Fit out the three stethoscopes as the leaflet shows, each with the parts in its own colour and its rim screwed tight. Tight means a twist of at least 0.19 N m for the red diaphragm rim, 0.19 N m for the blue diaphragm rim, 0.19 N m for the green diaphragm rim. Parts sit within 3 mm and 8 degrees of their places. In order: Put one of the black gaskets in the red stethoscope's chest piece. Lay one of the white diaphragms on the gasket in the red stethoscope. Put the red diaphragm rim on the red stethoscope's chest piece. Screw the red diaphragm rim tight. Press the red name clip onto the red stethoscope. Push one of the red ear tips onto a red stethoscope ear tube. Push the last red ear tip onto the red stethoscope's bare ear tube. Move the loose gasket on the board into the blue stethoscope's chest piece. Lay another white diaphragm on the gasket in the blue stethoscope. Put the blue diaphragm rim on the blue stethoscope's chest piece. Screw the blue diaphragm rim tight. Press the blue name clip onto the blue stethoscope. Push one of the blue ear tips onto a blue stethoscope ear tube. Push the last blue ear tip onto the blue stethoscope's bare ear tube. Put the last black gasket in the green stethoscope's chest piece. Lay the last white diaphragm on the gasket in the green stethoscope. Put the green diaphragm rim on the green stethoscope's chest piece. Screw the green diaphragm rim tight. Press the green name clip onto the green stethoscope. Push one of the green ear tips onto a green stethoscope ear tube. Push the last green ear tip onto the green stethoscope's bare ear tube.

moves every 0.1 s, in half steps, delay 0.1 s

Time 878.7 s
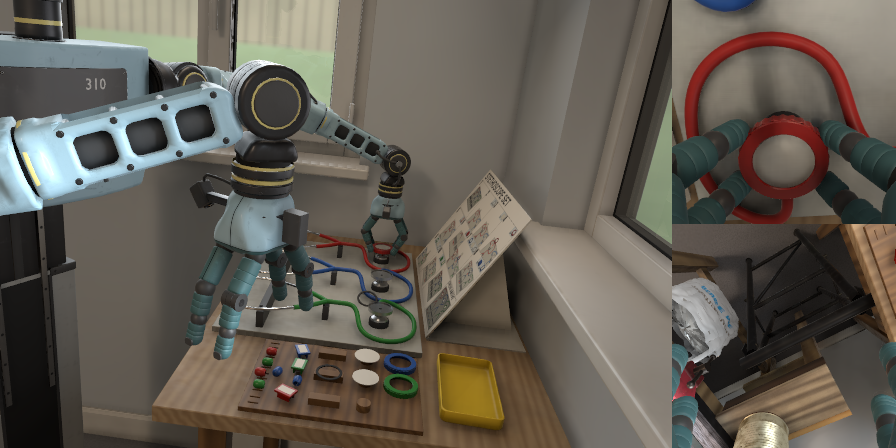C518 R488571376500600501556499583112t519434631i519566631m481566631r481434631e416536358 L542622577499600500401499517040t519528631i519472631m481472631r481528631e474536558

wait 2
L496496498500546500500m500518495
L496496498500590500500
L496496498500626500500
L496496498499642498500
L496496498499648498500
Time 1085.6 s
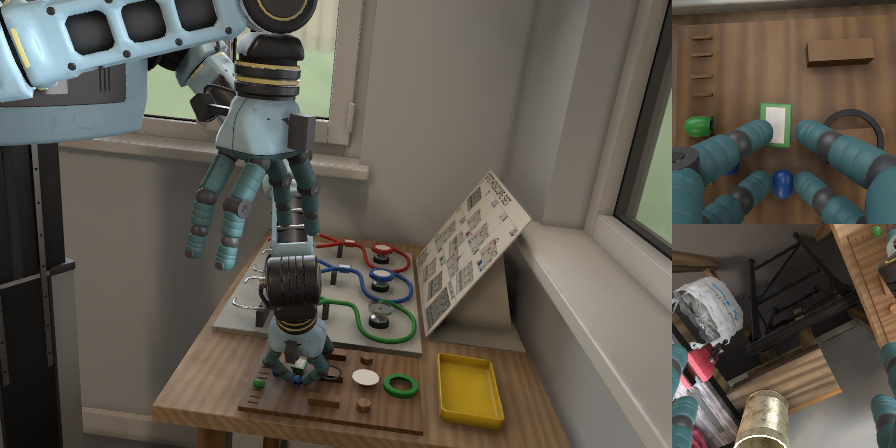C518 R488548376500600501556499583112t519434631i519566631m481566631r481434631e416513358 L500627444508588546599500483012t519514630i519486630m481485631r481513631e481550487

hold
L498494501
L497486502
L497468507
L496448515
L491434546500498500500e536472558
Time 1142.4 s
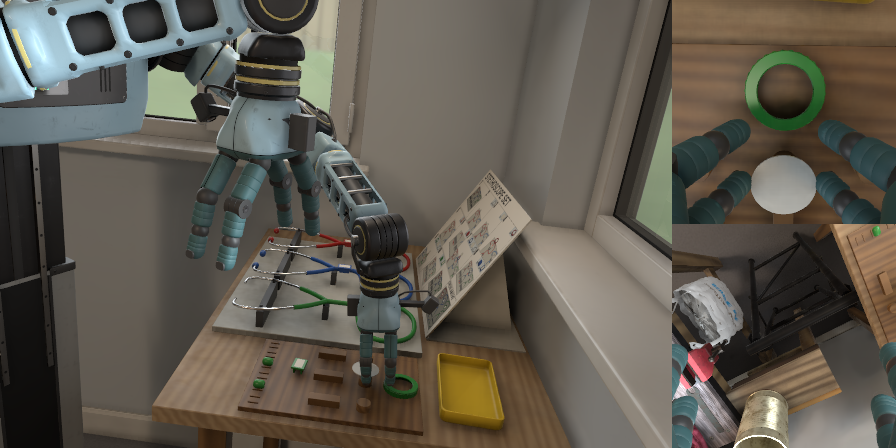C518 R488548376500600501556499583112t519434631i519566631m481566631r481434631e416513358 L531625442510599499490500400040t519528631i519472631m481471631r481529631e490542507

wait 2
L499482513499500498500
L500462527499500496500
L503440549499500491500
L504426568499500488500
L508434587499500481500
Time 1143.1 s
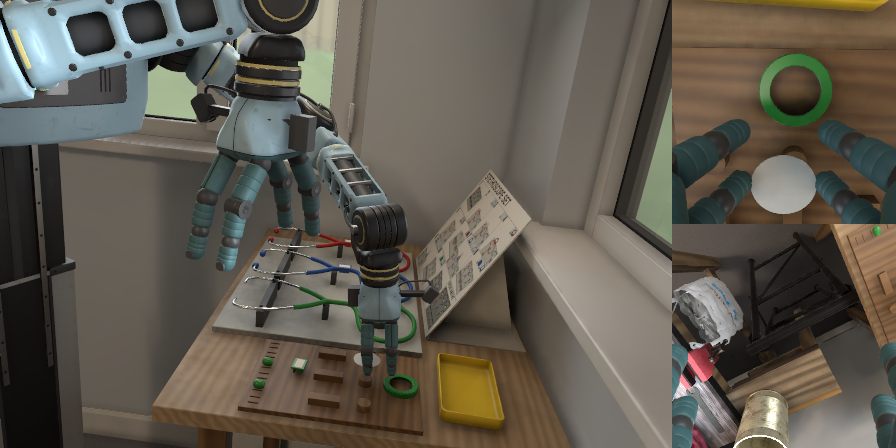C518 R489548376500600501556499583112t519434631i519566631m481566631r481434631e416513358 L531620445512599498490500400040t519528631i519472631m481472631r481528631e490540512

L512450604498500477500
L513468616498500472500
L513478620498500470500r500497499
L511488620499500467500
L508496616498500462500
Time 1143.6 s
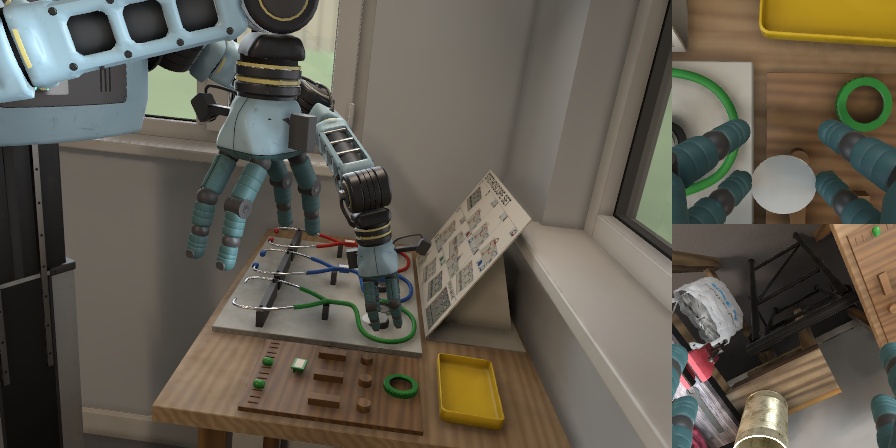C518 R489548376500600501556499583112t519434631i519566631m481566631r481434631e416513358 L535611465528596497490499400040t519528631i519472631m481472631r481528631e488532533

L509510611498500462500m500504499
L509522606499500467500
L509528589499502474500
L507530569
L504522544
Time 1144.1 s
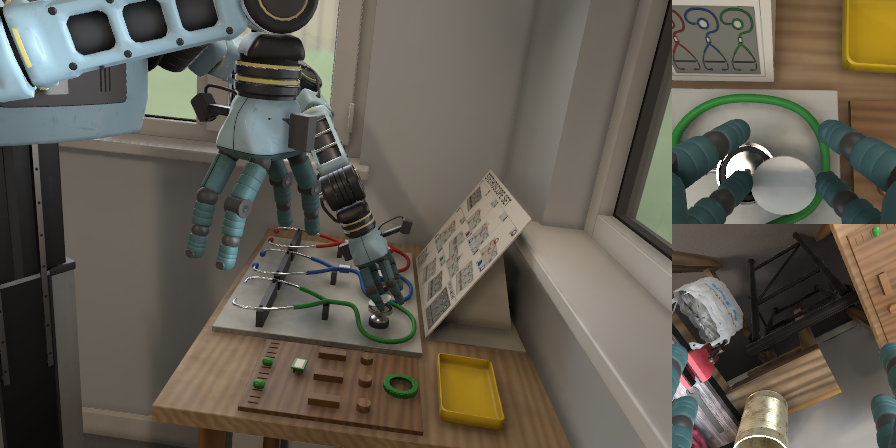C518 R488548377500600501556499583112t519434631i519566631m481566631r481434631e416513358 L538613486549587495490500400040t519528631i519472631m481472631r481528631e481525549

L499512523499500496500m500503500
hold
L497500502
Lr500497500
hold
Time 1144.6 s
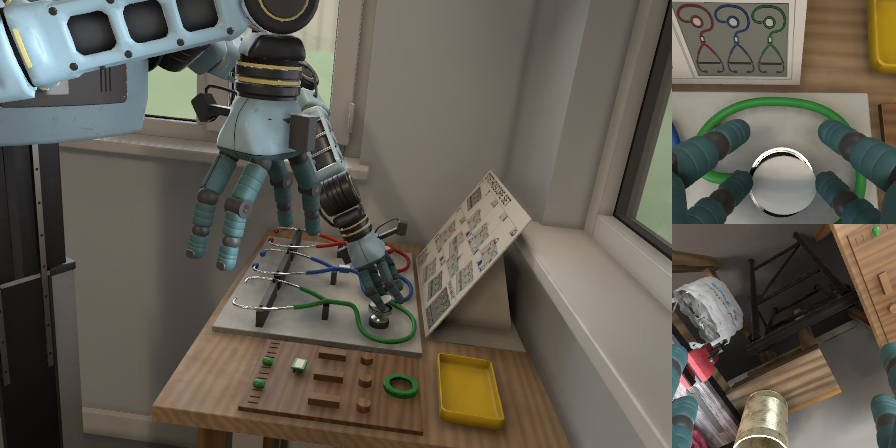C518 R489548376500600501556499583112t519434631i519566631m481566631r481434631e416513358 L539615492553585494490500401040t519528631i519472631m481472631r481528631e479524551

hold
L497500502
L495502503
L495504503
hold
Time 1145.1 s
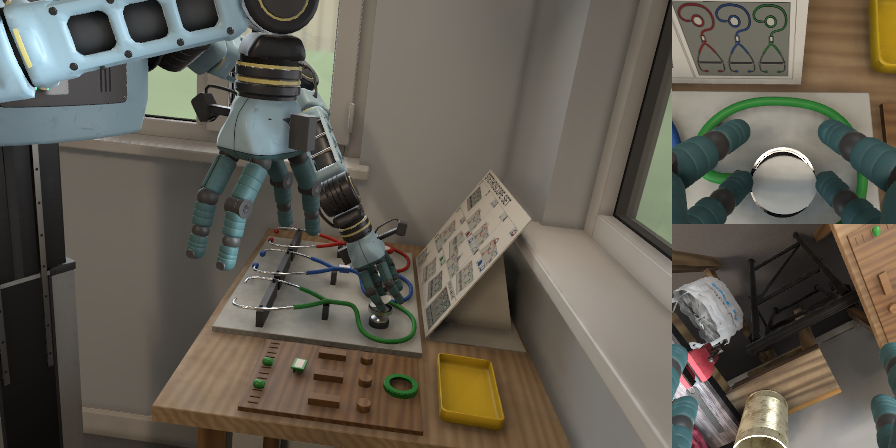C518 R489548376500600501556499583112t519434631i519566631m481566631r481434631e416513358 L539616492553585495490500401040t519528631i519472631m481472631r481528631e479524551

L497502500
Lr500496499
hold
hold
Lm500503499
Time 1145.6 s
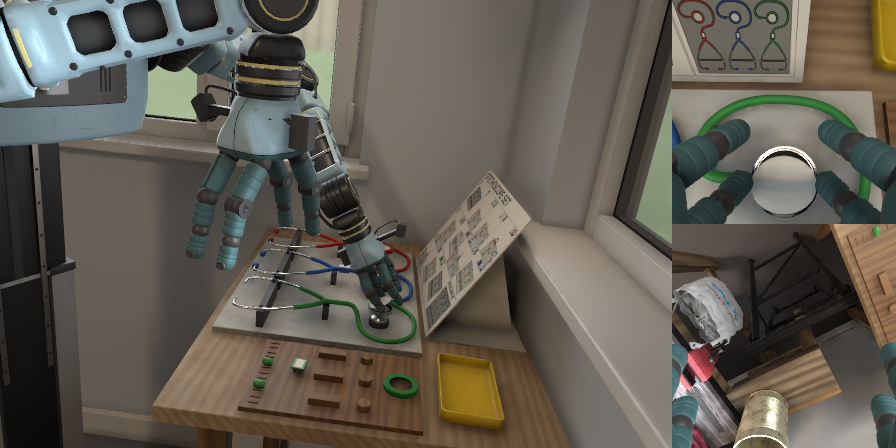C518 R489548376500600501556499583112t519434631i519566631m481566631r481434631e416513358 L539617492553585495490500401040t519528631i519472631m481472631r481528631e479524551

hold
hold
Lm500503499
hold
Lr500497500
hold
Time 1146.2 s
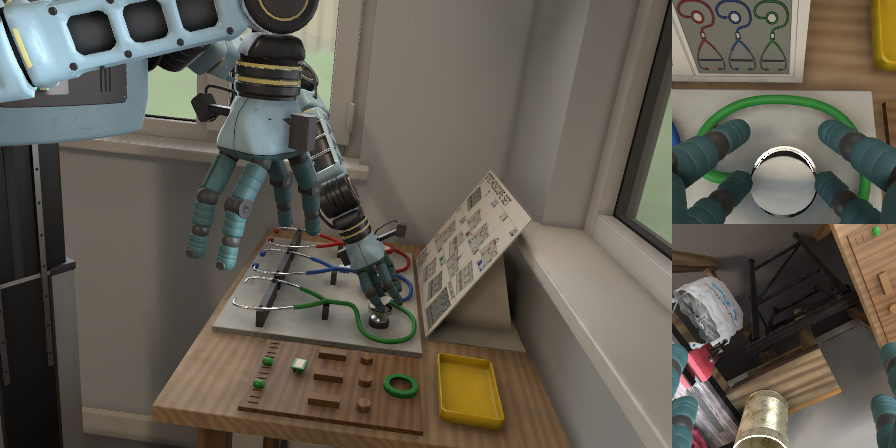C518 R489548376500600501556499583112t519434631i519566631m481566631r481434631e416513358 L539617492553585495490500401040t519528631i519472631m481472631r481528631e479524551

hold
L499498498
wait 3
Lm500503500
Lr500497499
hold
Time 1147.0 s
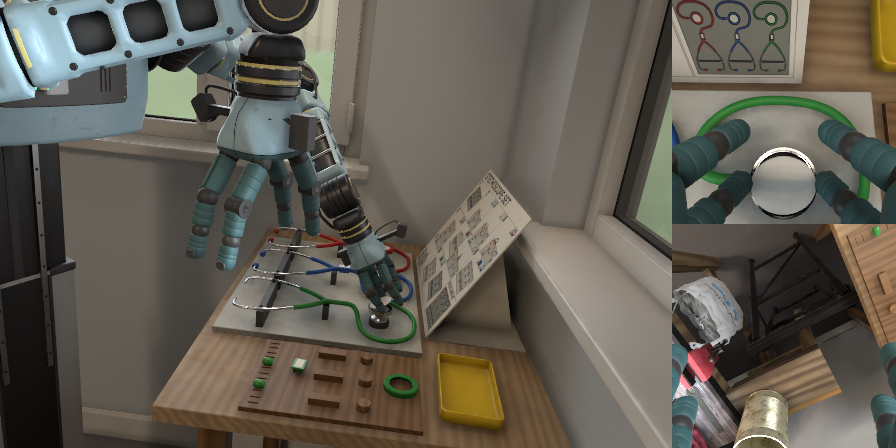C518 R489548376500600501556499583112t519434631i519566631m481566631r481434631e416513358 L539617492553585495490500401040t519528631i519472631m481472631r481528631e479524551

hold
Lt500507500i500493500m500495500r500506500
Lm500494500r500507500
Lm500493500r500508500
Lr500505500
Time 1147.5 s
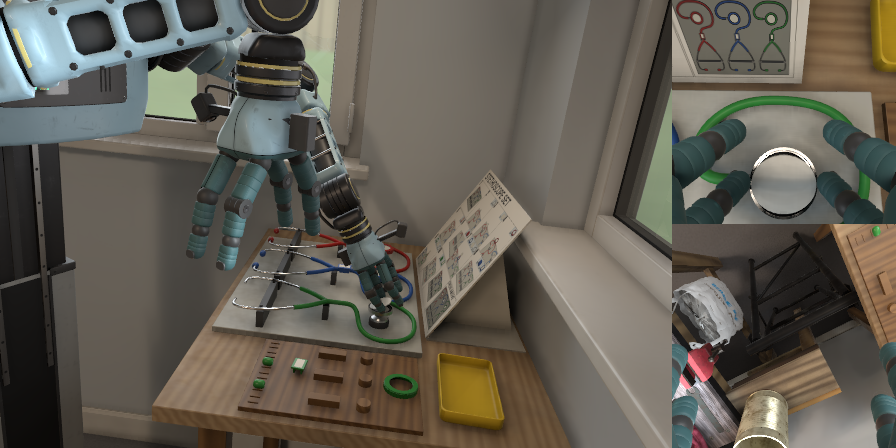C518 R489548376500600501556499583112t519434631i519566631m481566631r481434631e416513358 L539617492553585495490500401049t519533631i519468631m481469631r481531631e479524551

Lr500502500
Lm500499500
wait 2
L497486492502494506500t500502500i500498500m500499500r500501500
L497472485501486512500
L496460473501478519500
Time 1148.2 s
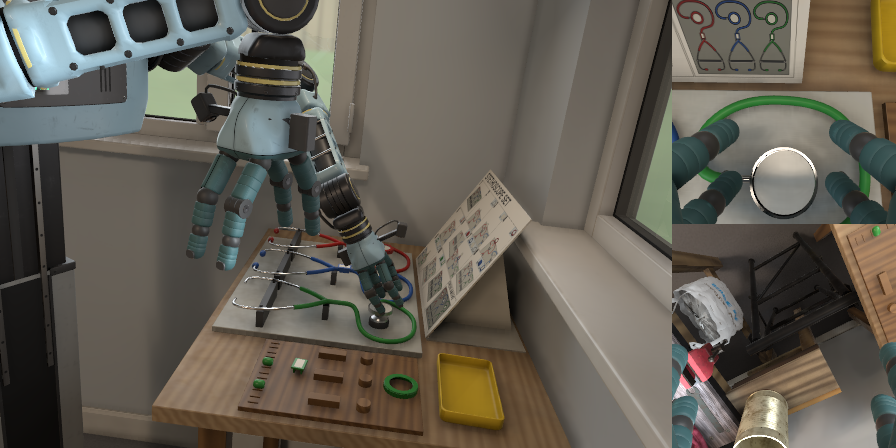C518 R489548376500600501556499583112t519434631i519566631m481566631r481434631e416513358 L539616492552585495491500400054t519535631i519465631m481465631r481535631e479524551

L498458465499470523500m500499500
L497470458496464522500
L498482452495458521500
L499492450494456519500
L499498450493454517500
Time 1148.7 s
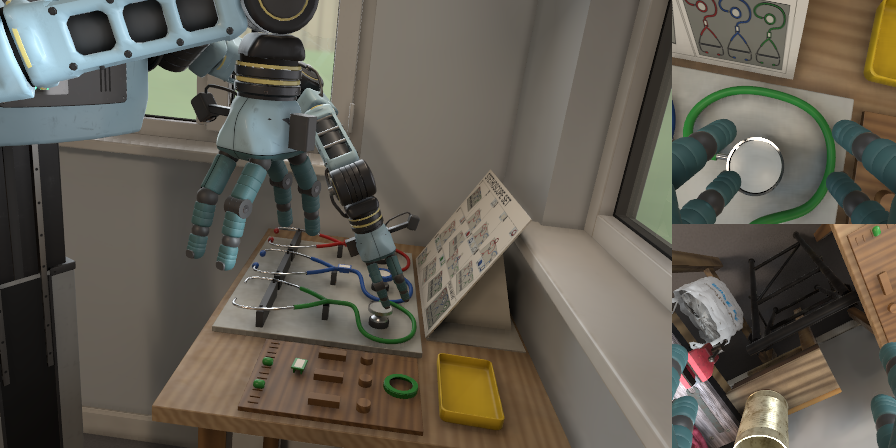C518 R489548376500600501556499583112t519434631i519566631m481566631r481434631e416513358 L539611486540591503510499401057t519537631i519464631m481464631r481536631e482526546

L499500447494454516500
L499500447494454516500
L501500446494454516500e525526434
L501500446493454515500
L502500447493456515500
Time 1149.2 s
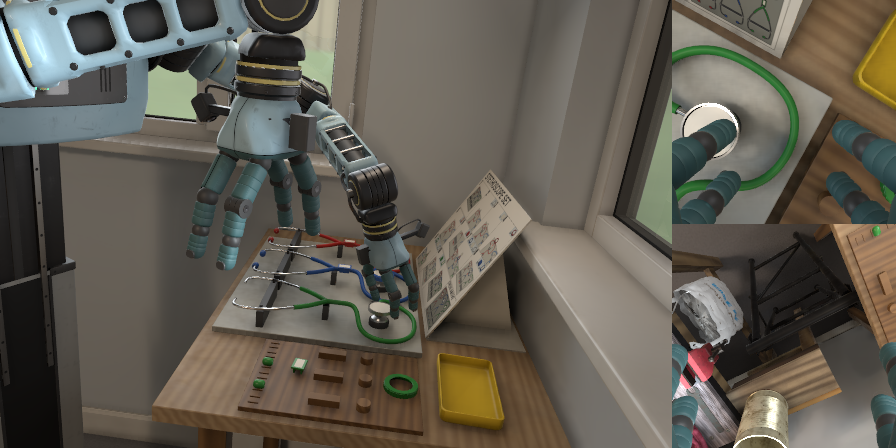C518 R489548376500600501556499583112t519434631i519566631m481566631r481434631e416513358 L539611476527596510541498409057t519537631i519464631m481464631r481536631e487533534

L500498448493456515500
L502500450492454513500
L500504448491454511500
L502508450490454510500
L502512450489454508500
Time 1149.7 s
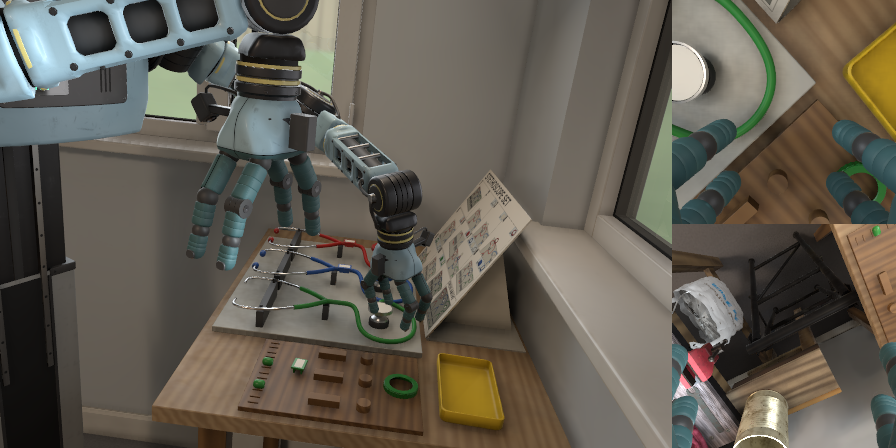C518 R489548376500600501556499583112t519434631i519566631m481566631r481434631e416513358 L539612467514598511567499426057t519537631i519464631m481464631r481536631e490537522

L503514452490454507500
L502516450489454505500
L502516450489452505500
L500516448488452504500
L502516450488452504500
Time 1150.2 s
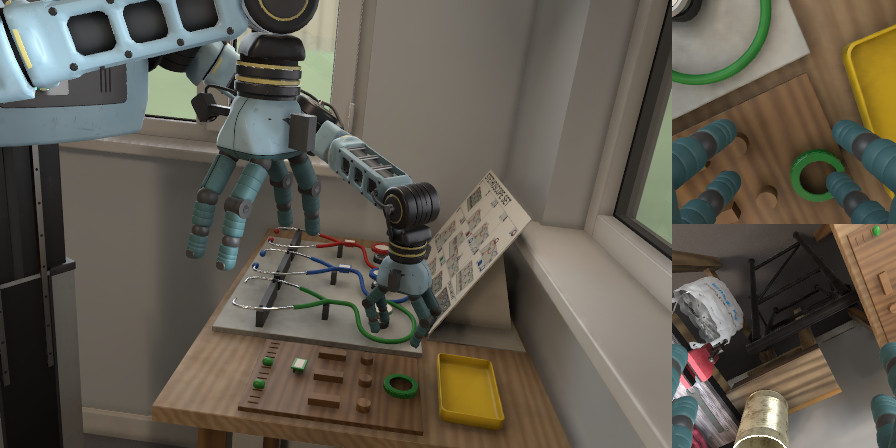C518 R489548376500600501556499583112t519434631i519566631m481566631r481434631e416513358 L540615457505600507587499451057t519537631i519464631m481464631r481536631e491540511

L503518449490454502500
L505528448491456504500
L502538447492458503500
L501544453494468502500
L500544461497478500500
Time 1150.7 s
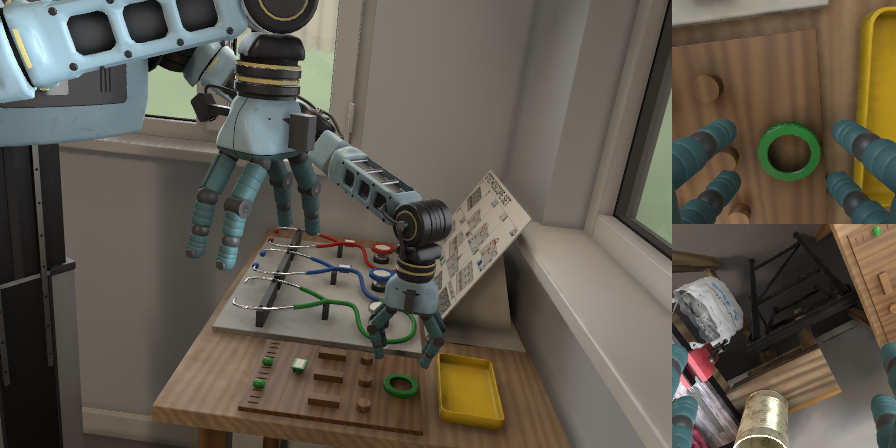C518 R489548376500600501556499583112t519434631i519566631m481566631r481434631e416513358 L541620447501600501598500480057t519537631i519464631m481464631r481536631e490542499

L498532477499488498500
L498518490499494498500
hold
hold
hold
